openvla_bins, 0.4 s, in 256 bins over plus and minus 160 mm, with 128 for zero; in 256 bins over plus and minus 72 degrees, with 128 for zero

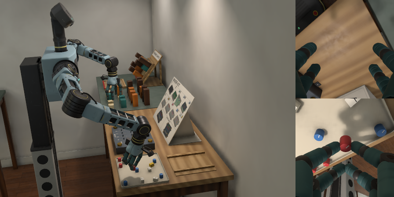R -79 303 1611, -25 84 48, -49 32 -81, 12, tips 18 -13 131, 19 15 131, -19 6 128, -19 -6 128. L -218 -20 2277, 5 94 34, 44 -32 84, 80, tips 19 48 131, 19 -48 131, -19 -47 131, -19 47 131. Base. Camera 902, -4 -94 -34

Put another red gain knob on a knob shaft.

128 92 198 127 97 117 0 128 128 128 128 128 128 128 128 128 128 128 128 128 128 128 128 128 128 183 128 128 128 128 128 128 128 128 128 128 128 128 128 128 128
